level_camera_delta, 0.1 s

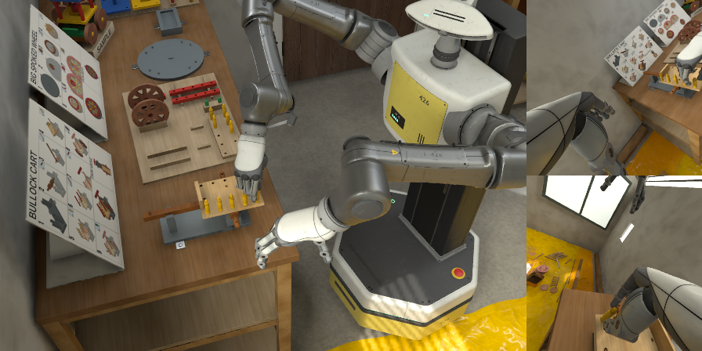R -54 1040 882, 0 100 -8, -26 -8 -96, 13, tips 15 30 134, 17 69 135, 7 49 72, -11 45 64. L 33 881 591, 0 100 0, 100 0 -5, 104, tips 9 10 133, 25 -112 135, 7 -113 135, -11 -113 131. Base. Camera 1174, -3 74 67, 100 3 0

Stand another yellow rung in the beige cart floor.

R500500500500500500499t500501500i500501500m500498507r500499506 L500500500 B500500500
